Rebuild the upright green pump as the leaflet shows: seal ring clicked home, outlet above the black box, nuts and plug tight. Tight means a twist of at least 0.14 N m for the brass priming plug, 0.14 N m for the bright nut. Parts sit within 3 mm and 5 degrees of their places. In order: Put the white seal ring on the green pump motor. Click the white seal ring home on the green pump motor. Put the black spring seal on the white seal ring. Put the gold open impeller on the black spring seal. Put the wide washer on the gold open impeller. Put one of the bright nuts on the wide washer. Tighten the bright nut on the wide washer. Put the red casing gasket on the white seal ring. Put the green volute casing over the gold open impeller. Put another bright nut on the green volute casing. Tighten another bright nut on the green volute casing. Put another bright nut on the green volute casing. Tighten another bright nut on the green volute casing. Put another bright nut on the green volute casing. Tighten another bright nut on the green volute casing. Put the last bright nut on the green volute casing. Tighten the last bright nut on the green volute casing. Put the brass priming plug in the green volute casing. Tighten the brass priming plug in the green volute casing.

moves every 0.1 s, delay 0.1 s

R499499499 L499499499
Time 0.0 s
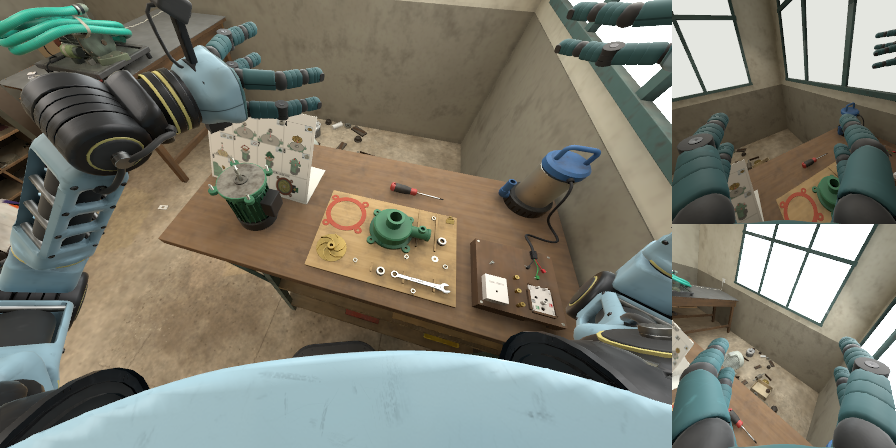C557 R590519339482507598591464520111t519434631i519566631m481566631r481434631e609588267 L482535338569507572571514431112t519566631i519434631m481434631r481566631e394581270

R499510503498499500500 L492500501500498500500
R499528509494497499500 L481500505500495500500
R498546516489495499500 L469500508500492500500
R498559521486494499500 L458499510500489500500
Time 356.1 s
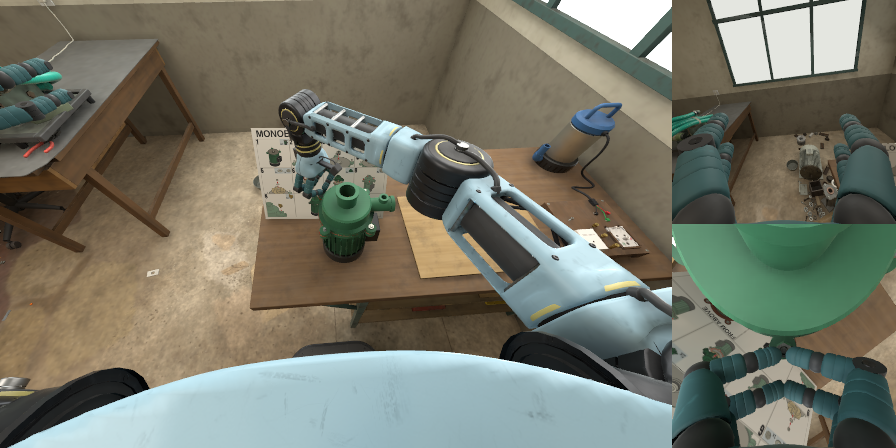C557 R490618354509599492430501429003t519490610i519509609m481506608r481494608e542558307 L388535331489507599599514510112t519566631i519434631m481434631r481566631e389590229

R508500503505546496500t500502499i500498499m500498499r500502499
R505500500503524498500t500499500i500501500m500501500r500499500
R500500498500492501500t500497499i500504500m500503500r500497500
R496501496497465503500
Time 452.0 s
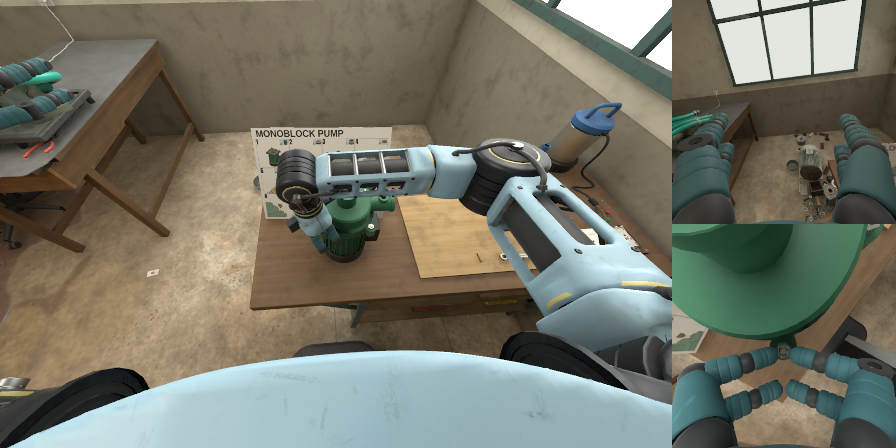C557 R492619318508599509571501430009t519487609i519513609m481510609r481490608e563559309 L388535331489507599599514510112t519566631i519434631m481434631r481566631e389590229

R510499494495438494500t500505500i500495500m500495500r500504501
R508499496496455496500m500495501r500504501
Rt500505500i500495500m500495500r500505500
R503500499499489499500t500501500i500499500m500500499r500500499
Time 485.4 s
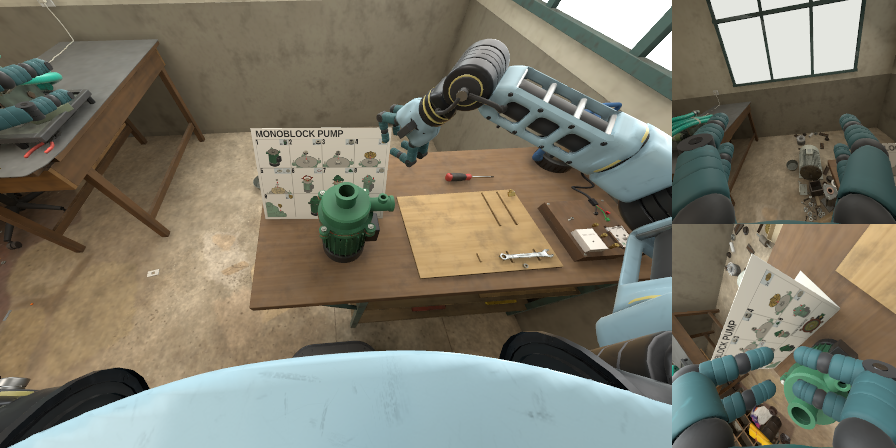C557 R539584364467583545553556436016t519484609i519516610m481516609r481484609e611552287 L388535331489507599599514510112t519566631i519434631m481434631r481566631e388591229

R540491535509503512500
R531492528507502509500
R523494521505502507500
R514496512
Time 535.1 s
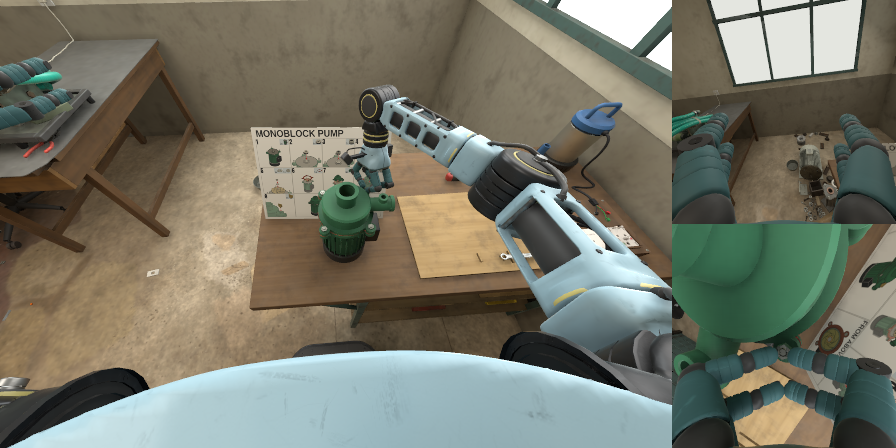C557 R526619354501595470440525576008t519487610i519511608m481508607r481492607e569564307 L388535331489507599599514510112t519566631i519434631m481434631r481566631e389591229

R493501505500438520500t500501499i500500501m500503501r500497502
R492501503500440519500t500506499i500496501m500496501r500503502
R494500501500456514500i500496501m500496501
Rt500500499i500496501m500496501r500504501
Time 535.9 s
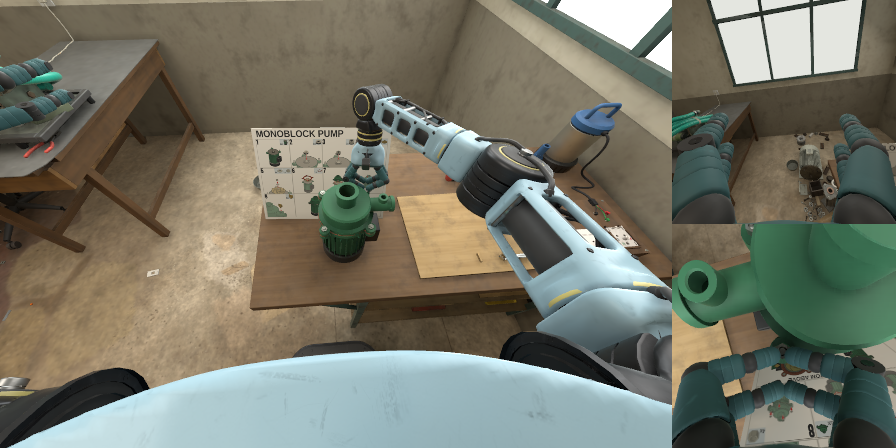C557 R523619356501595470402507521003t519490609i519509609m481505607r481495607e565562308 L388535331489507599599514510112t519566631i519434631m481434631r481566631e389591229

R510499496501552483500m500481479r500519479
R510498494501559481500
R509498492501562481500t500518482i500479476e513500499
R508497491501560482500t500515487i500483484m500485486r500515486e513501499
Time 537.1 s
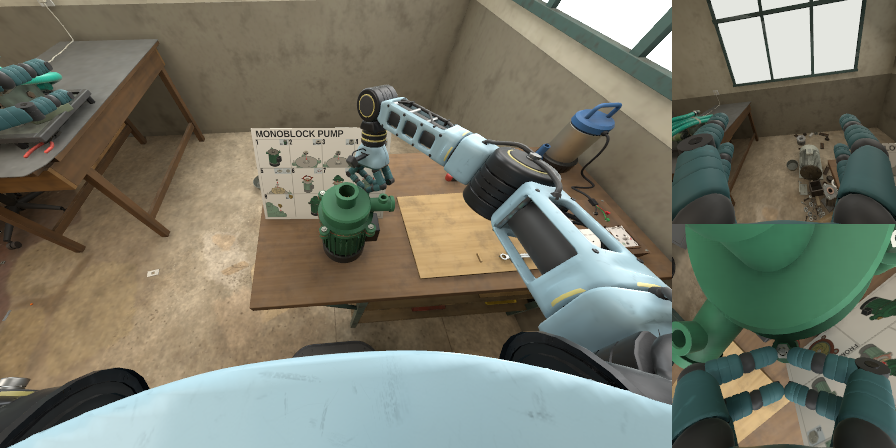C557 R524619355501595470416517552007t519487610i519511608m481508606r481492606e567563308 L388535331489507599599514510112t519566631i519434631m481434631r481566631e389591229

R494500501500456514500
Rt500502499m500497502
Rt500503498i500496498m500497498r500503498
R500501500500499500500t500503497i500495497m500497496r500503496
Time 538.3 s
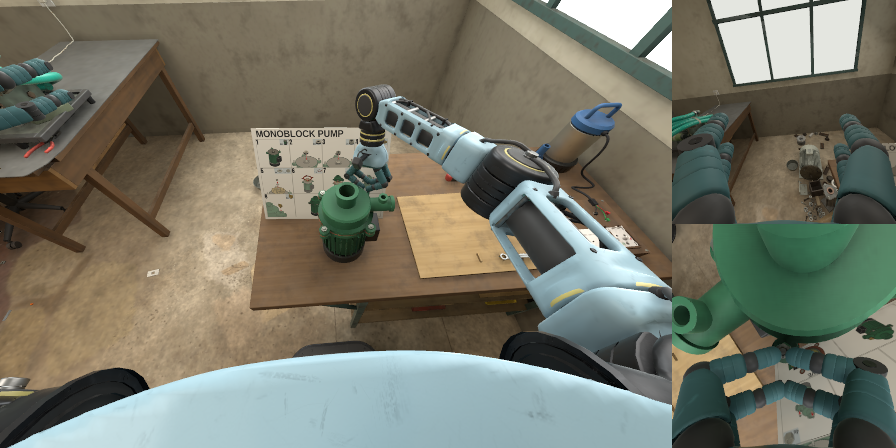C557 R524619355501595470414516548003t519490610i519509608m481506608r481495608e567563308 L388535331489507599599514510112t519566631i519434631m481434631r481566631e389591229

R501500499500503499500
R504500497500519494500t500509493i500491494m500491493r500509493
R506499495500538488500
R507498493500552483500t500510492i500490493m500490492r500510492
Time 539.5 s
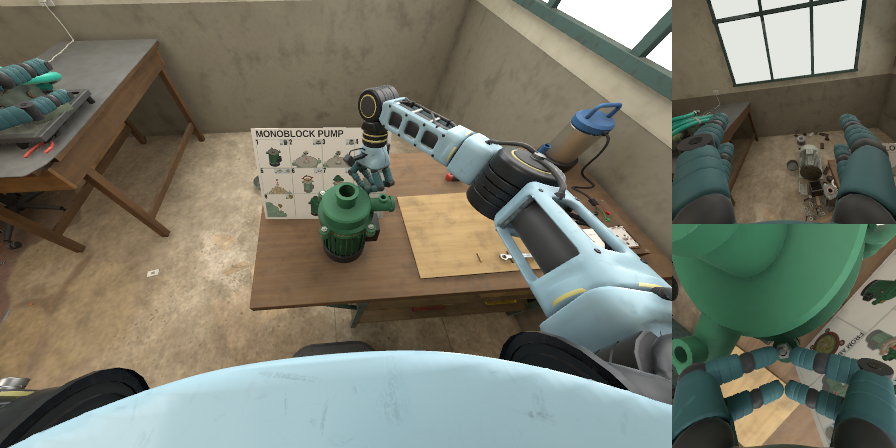C557 R525619355501595470427521565009t519487610i519512608m481509608r481491608e568563308 L388535331489507599599514510112t519566631i519434631m481434631r481566631e389591229

R492501503500441519500t500506499i500496501m500496501r500504501
R494500501500457513500t500505500i500496501m500496501r500504501
R497500500500475508500t500503500i500495500m500495500r500505500
Rt500503497i500496497m500496497r500504497
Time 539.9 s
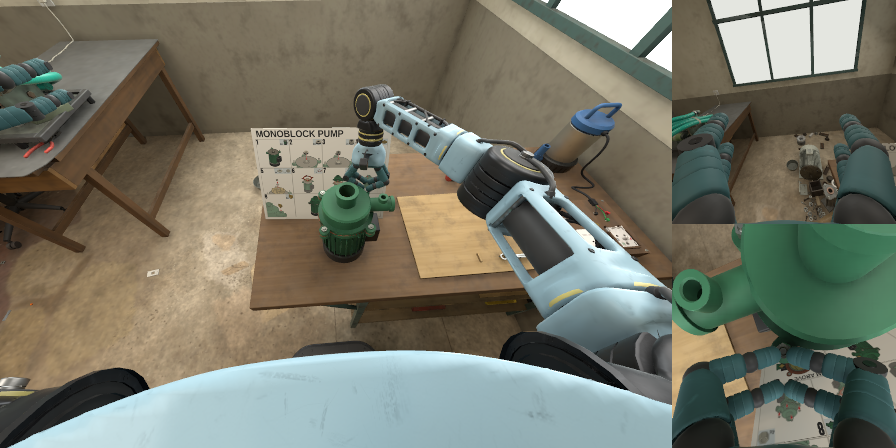C557 R523619356501595470403507522003t519490610i519510609m481507609r481493609e565563308 L388535331489507599599514510112t519566631i519434631m481434631r481566631e389591229

R501501499500499500500t500504496i500496496
R504501498500518494500t500505496i500494496m500495496r500505496
R507500497500537488500r500505496e506499499
R509499496501552484500t500506497i500493496m500494496r500506496e511499499
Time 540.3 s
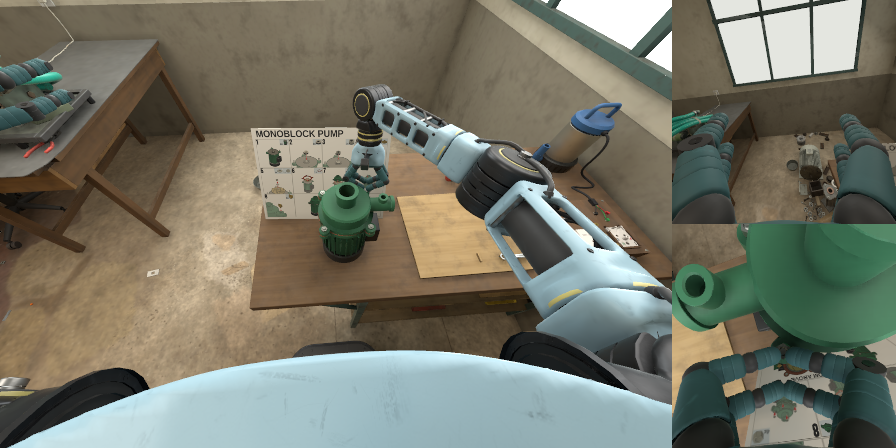C557 R523619356501595470406511531003t519490609i519509608m481506608r481494608e565563308 L388535331489507599599514510112t519566631i519434631m481434631r481566631e389591229

R510499494501559481500e512500499
R509498492501562481500t500507495i500493495m500493495r500507495e514503498
R508498491500560481500t500506496i500494497m500495497r500505497e513502497
R505498492500545486500t500502499i500498499m500498499r500502499
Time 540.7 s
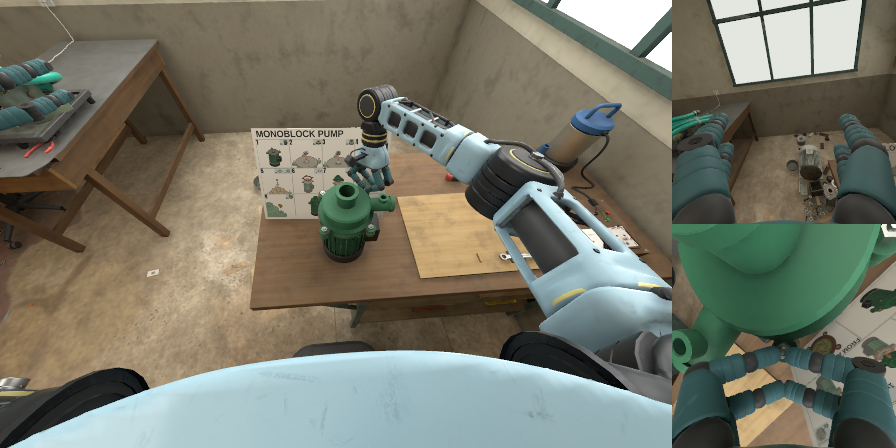C557 R526619354501595470440524576002t519490610i519509608m481505608r481494608e569563308 L388535331489507599599514510112t519566631i519434631m481434631r481566631e389591229

R503499495500523493500t500499500i500501500m500501500r500499500
R501500499500492502500t500496500i500504501m500503500r500497500
R498502503500466511500
R496502505500449516500t500498500
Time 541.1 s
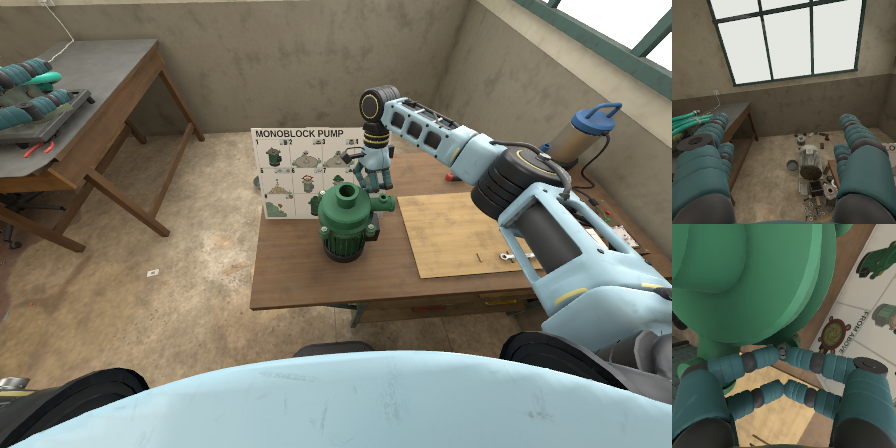C557 R526619353501595470453527584008t519487610i519511608m481508609r481492609e570563307 L388535331489507599599514510112t519566631i519434631m481434631r481566631e389591229

R494502506499441519500i500501500
R492501505500438519500m500502500r500498500
R492501504500440519500t500506499i500495501m500496501r500504501
R494500502500456514500i500496501
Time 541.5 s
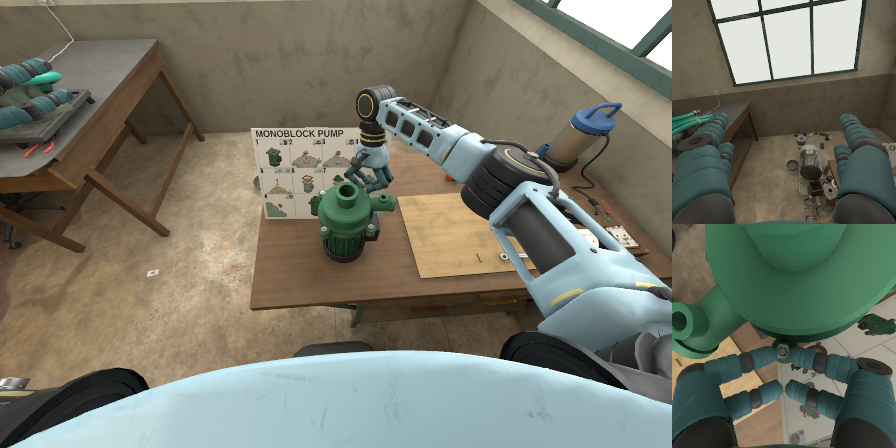C557 R524619355501595470408512537007t519488610i519511609m481509609r481491609e566563308 L388535331489507599599514510112t519566631i519434631m481434631r481566631e389591229

R497500500t500506499i500495501
Rt500503497i500497497m500497497r500503497
R501501499500499500500i500496497m500497496r500503496
R504501498501518494500t500505496i500494495m500494495r500506495e504499500
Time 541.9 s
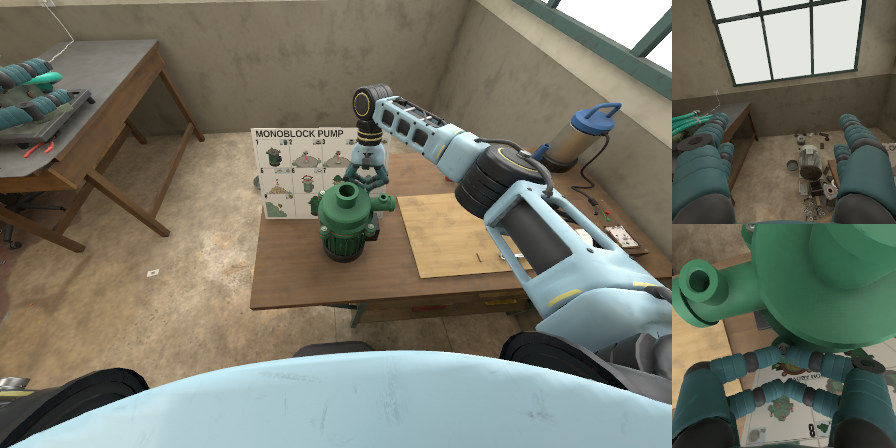C557 R523619356500595470402506517003t519490610i519509609m481506609r481493609e564563308 L388535331489507599599514510112t519566631i519434631m481434631r481566631e389591229

R507500497501537488500t500506497i500493496m500494496r500506496e508498500
R509499495501552484500
R510499493500559482500t500507496i500492496m500493496r500507496
R509498492500562481500
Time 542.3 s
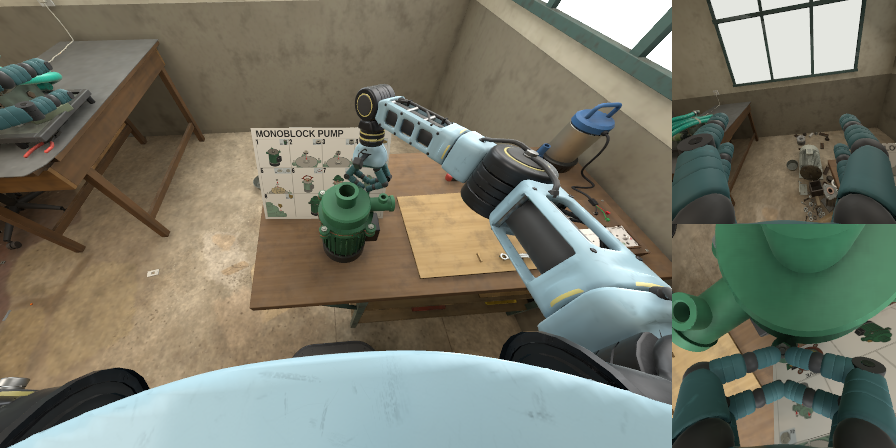C557 R524619355501596470416517551002t519490610i519509608m481505608r481494608e566562308 L388535331489507599599514510112t519566631i519434631m481434631r481566631e389591229

R507498491500560481500t500506496i500494497m500494496r500506496
R505499492500545486500t500502498i500498499m500498498r500502498
R503499494500524492500t500499499i500502500m500501499r500499499
R501501499500493502500t500497500i500504501m500503500r500497500
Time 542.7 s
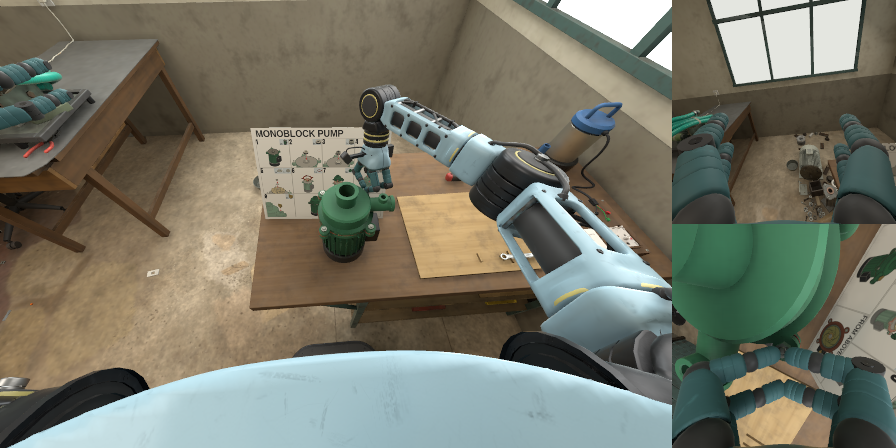C557 R526618353500595470464528589003t519489610i519509608m481506609r481493609e571564307 L388535331489507599599514510112t519566631i519434631m481434631r481566631e388591229

R498501503500467510500t500496500i500504501m500503500r500497500
R496502505500449516500t500498501
R494501506500441519500t500499500e485495503
R493501505500438519500t500501499i500499500m500503500r500497500e484494503
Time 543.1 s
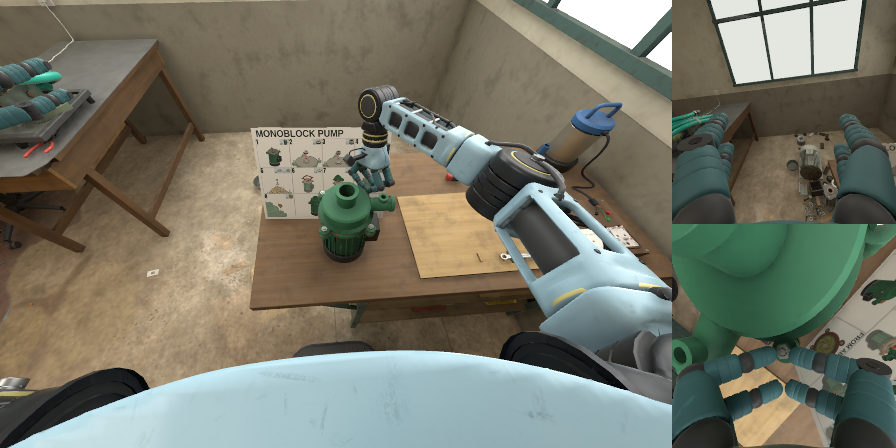C557 R525619355501595470427521565009t519486611i519512609m481509609r481491609e568563308 L388535331489507599599514510112t519566631i519434631m481434631r481566631e389591229

R492501504500440519500t500507498i500495500m500495500r500505500e485494502
R494501501500456514500t500506499m500495500r500505500
Rt500506499i500495500
Rt500503497i500496497m500497497r500503497
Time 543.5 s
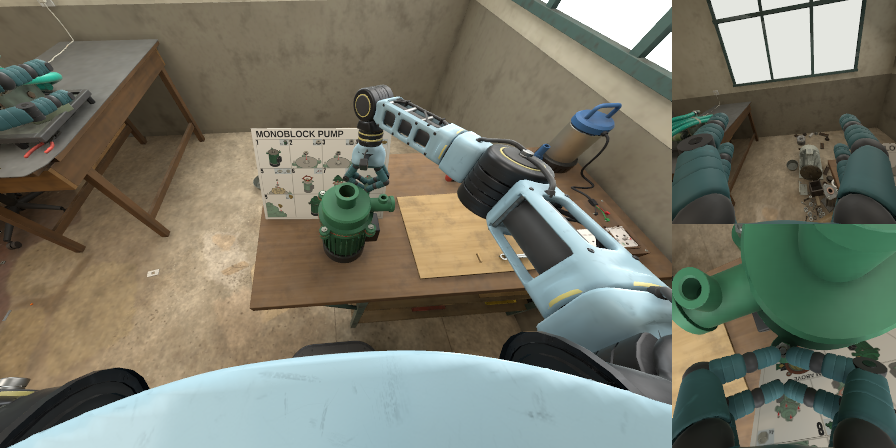C557 R523620356500595470403507521003t519490610i519509609m481506609r481493609e565562308 L388535331489507599599514510112t519566631i519434631m481434631r481566631e389591229

R501501499500499500500m500497496r500503496
R504501498500518494500t500505496i500493495m500494495r500506495
R507500497501537488500t500506497i500493496
R509499495501552483500
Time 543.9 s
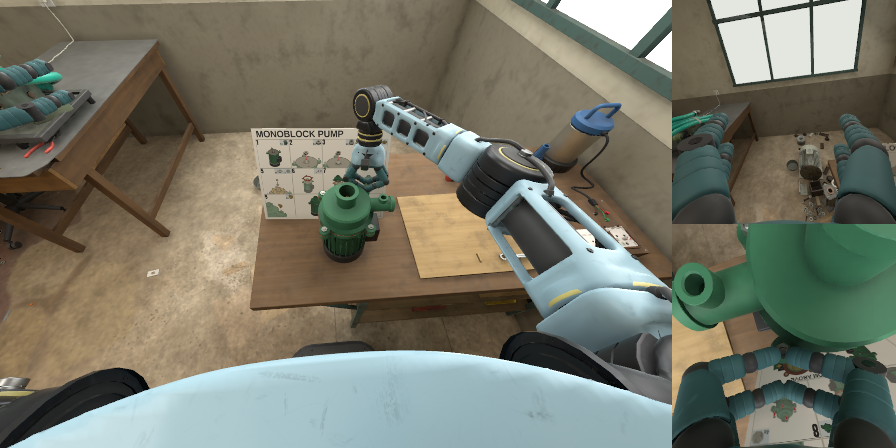C557 R523620356501595470405510531003t519490610i519509608m481506608r481494608e565563308 L388535331489507599599514510112t519566631i519434631m481434631r481566631e389591229

R510499493501560481500t500507496i500492496m500493496r500507496
R509498492500563481500
R508498491501561481500t500506496i500494496m500494496r500506496e514501498
R505498492500545486500t500502498i500498499m500498498r500502498
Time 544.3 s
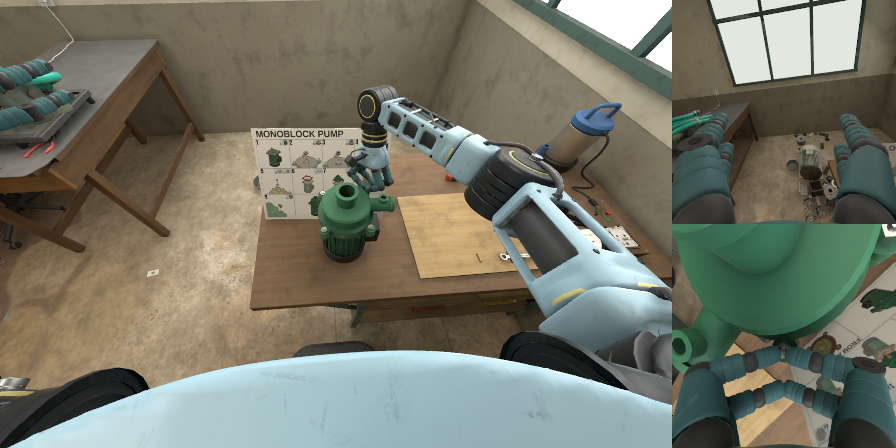C557 R526619354501595470447526581002t519490611i519509608m481505608r481494608e570564307 L388535331489507599599514510112t519566631i519434631m481434631r481566631e389591229

Rt500499500i500501501m500501500r500499500
Rt500497500i500504501m500504500r500497500
R501500498500504499500r500497499
Ri500503500m500502499r500498499
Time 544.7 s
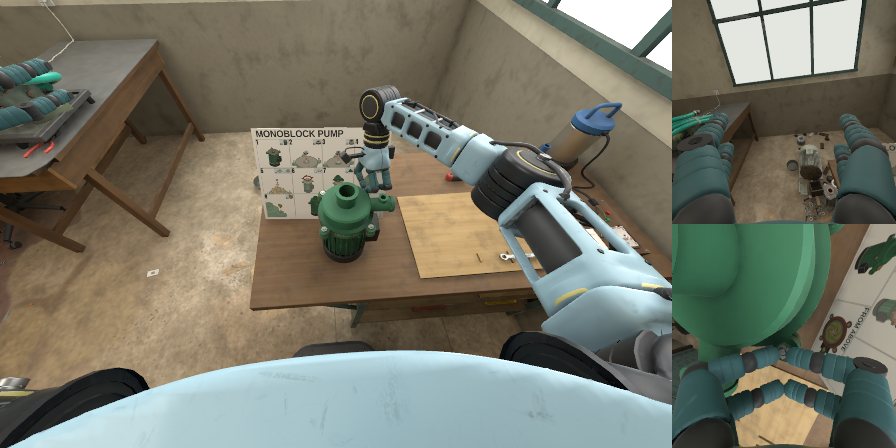C557 R526619353501595470468529590007t519487610i519511609m481508609r481492609e571563307 L388535331489507599599514510112t519566631i519434631m481434631r481566631e389591229

Rt500500499i500501500m500503500r500497500
hold
Rr500498501
R501499499500497501500
R500500501500481506500
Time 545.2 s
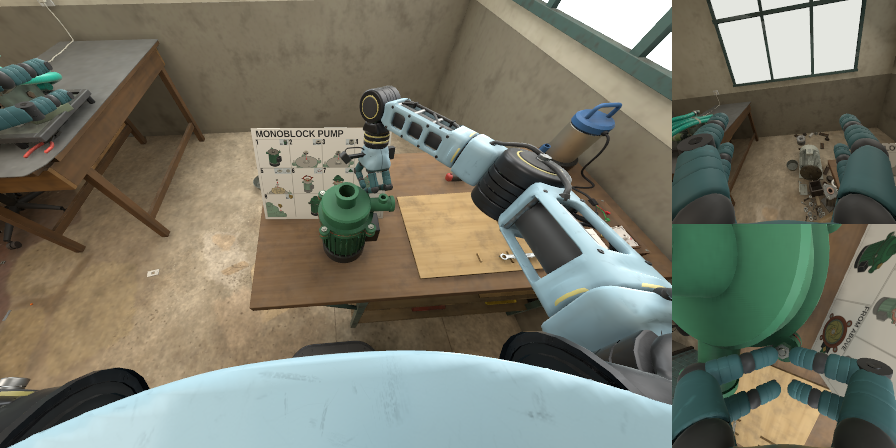C557 R526619353500595470468529590008t519487610i519512608m481511609r481489609e571563307 L388535331489507599599514510112t519566631i519434631m481434631r481566631e389591229

R498501504500462512500m500501500r500499500
R496502506500448516500
R494502506500441519500
R492502505500438519500
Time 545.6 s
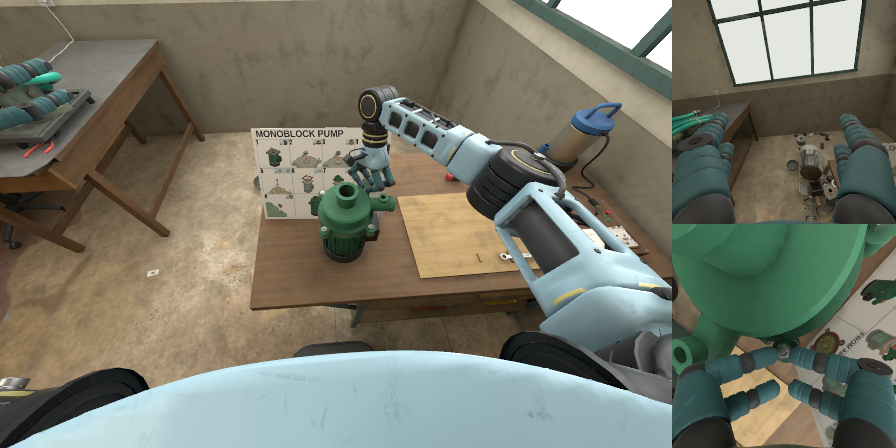C557 R525619355501595470427521565008t519487610i519512608m481512609r481488609e568563308 L388535331489507599599514510112t519566631i519434631m481434631r481566631e389591229

R492501503500440519500t500505499i500496500m500495500r500505500
R494500501500456514500
R497500500t500503499i500496500
Rt500499499i500501500m500495500r500505500
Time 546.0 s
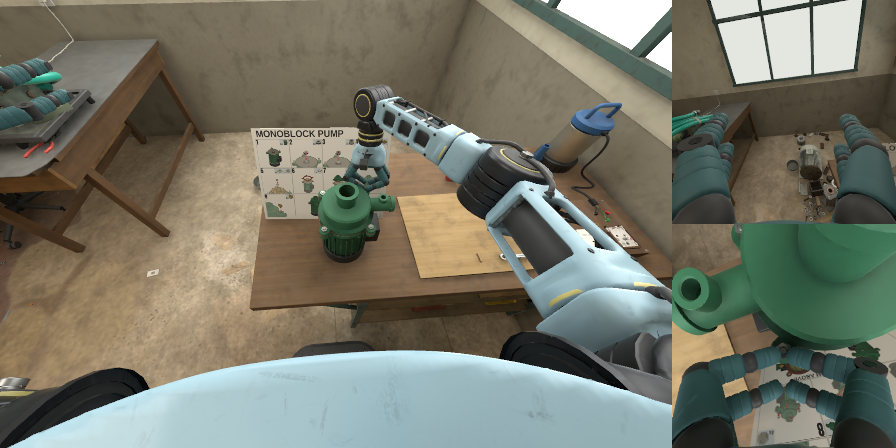C557 R523619356500595470402506519003t519490610i519510609m481508609r481492609e565563308 L388535331489507599599514510112t519566631i519434631m481434631r481566631e389591229

R501501499500499500500t500507494i500491493m500492493r500508493
R504500498500518494500t500513489i500483484m500484484r500516484
R507499497501537488500t500517484i500478476m500480475r500520475e507498500
R509499495501552484500m500481478r500519478e512500499
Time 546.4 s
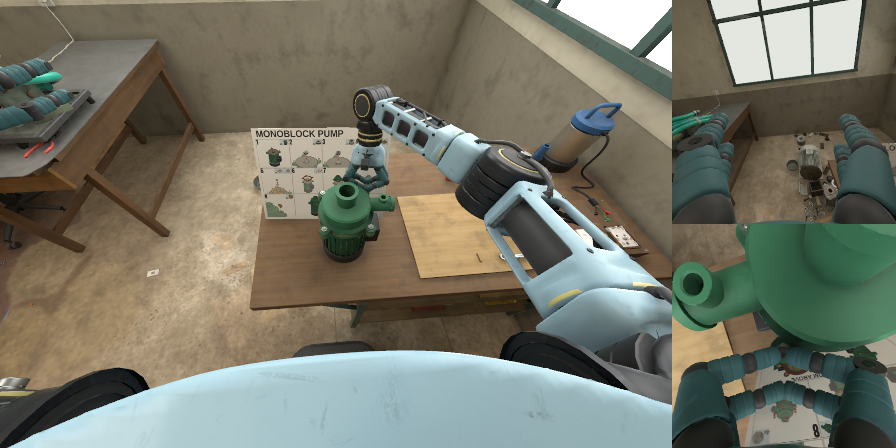C557 R523620356501595470404509526003t519490609i519509608m481505607r481495607e565563308 L388535331489507599599514510112t519566631i519434631m481434631r481566631e389591229

R510498493501559481500i500478477m500481480r500519480e513500499
R509497491500562481500e514501498
R507497491500560481500t500514488i500483484m500485486r500515486
R505497492500544486500t500505496i500494496m500494496r500506496
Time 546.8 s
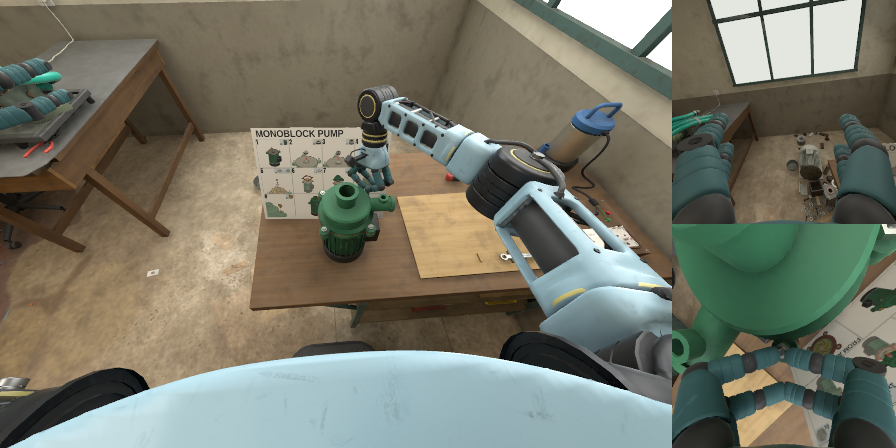C557 R526619354501595470440524577002t519489609i519508607m481504606r481495606e569563307 L388535331489507599599514510112t519566631i519434631m481434631r481566631e389591229

R503498495500522493500t500499500i500502501m500501500r500499500
R500500499500492502500t500498500i500503501m500502500r500498500
R498501503500466511500m500501499r500499499
R496502505500449516500t500499500m500503500r500497500
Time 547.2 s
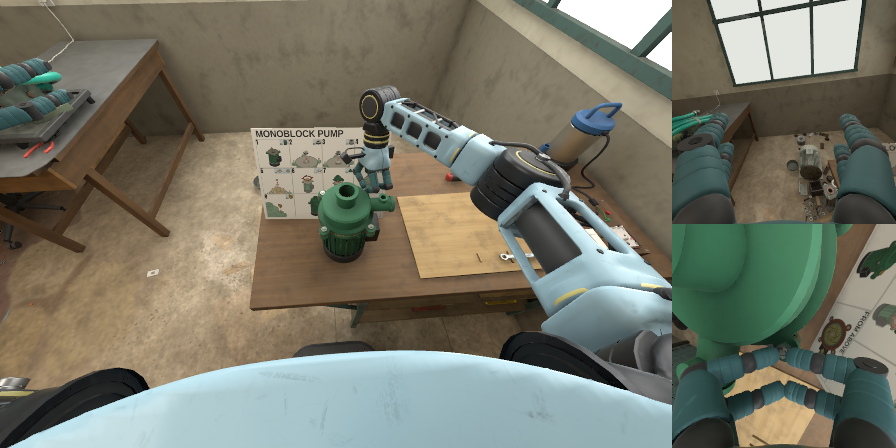C557 R526619353501595470453527584006t519488610i519510607m481507607r481493607e570563307 L388535331489507599599514510112t519566631i519434631m481434631r481566631e389591229

R494502506500441519500m500503500
R493501505500438519500i500501501m500503501r500497501
R492501504500440519500t500505500i500497502m500497502r500503502
R494500502500456514500m500497502r500503502
